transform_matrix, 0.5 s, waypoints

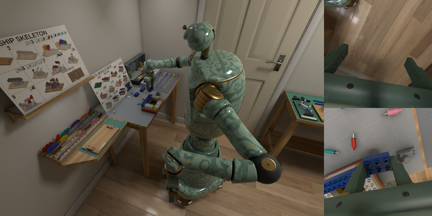R 441 -338 98, 1 0 -100, -45 -89 0, 47. L 216 469 84, 0 0 -100, 0 100 0, 110. Base. Camera 227 824 792, 8 -79 -61, -100 -10 0
right matrix: 0.892 -0.451 0.011 0.441 -0.451 -0.892 -0.001 -0.338 0.010 -0.004 -1.000 0.098; gripper: 0.047
left matrix: -1.000 0.001 -0.003 0.216 0.001 1.000 -0.004 0.469 0.003 -0.004 -1.000 0.084; gripper: 0.110
base: 0.000 0.000 0.000

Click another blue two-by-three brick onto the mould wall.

right matrix: 0.963 -0.270 0.005 0.353 -0.270 -0.963 0.001 -0.258 0.004 -0.002 -1.000 0.106; gripper: 0.037
left matrix: -1.000 0.001 -0.002 0.216 0.001 1.000 -0.004 0.470 0.002 -0.004 -1.000 0.084
